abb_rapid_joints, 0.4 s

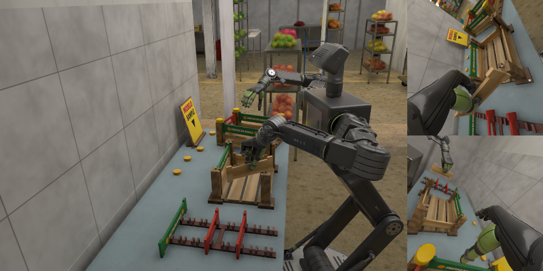R joints 90 124 -74 127 142 -57 -48, 279 -364 277, 30 28 -91, 67 62 41, 96, tips 15 -12 123, 21 106 124, 4 106 125, -13 107 122, -28 104 102. L joints 114 70 -101 122 109 -55 -37, 413 197 232, 32 4 -95, -15 99 0, 4, tips 16 -36 125, 24 -55 126, 7 -54 126, -10 -43 56, -22 -41 51. Torso joints 430. Base. Camera 618 1231 804, -3 -92 -39, -100 7 -7
T_ROB_R: MoveAbsJ [90.0,124.4,-73.8,126.8,141.7,-56.6,-47.7], vmax, fine, tool0;
T_ROB_R: g_MoveTo 96.0;
T_ROB_R: Set_thumb [14.9,-12.0,123.1];
T_ROB_R: Set_index [21.1,105.7,124.2];
T_ROB_R: Set_middle [4.0,106.3,125.3];
T_ROB_R: Set_ring [-12.5,106.7,121.6];
T_ROB_R: Set_little [-28.1,104.4,102.2];
T_ROB_L: MoveAbsJ [114.0,70.4,-100.5,122.3,108.6,-55.2,-37.2], vmax, fine, tool0;
T_ROB_L: g_MoveTo 3.6;
T_ROB_L: Set_thumb [15.7,-36.2,124.6];
T_ROB_L: Set_index [23.7,-55.4,125.9];
T_ROB_L: Set_middle [7.1,-54.3,126.0];
T_ROB_L: Set_ring [-9.9,-43.2,55.7];
T_ROB_L: Set_little [-21.7,-41.3,50.7];
Set_torso [430.0];
Set_base [0.0,0.0,0.0];

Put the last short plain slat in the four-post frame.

T_ROB_R: MoveAbsJ [90.0,124.5,-73.9,126.8,141.7,-56.5,-47.8], vmax, fine, tool0;
T_ROB_L: MoveAbsJ [107.9,58.0,-96.3,114.3,118.0,-55.6,-53.0], vmax, fine, tool0;
T_ROB_L: g_MoveTo 0.0;
T_ROB_L: Set_thumb [17.2,-52.7,118.7];
T_ROB_L: Set_index [21.9,-47.0,122.1];
T_ROB_L: Set_middle [5.5,-45.0,121.5];
T_ROB_L: Set_ring [-10.3,-42.6,55.7];
T_ROB_L: Set_little [-21.3,-41.3,50.7];
Set_base [0.1,0.2,0.0];
